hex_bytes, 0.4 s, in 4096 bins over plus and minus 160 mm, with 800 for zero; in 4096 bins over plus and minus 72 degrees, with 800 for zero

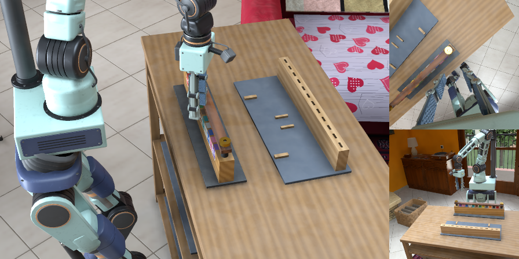R -3 929 1230, 0 100 -1, -27 -1 -96, 50. Base. Camera 1169, -1 63 77, 100 1 0

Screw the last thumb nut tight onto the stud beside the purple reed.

done
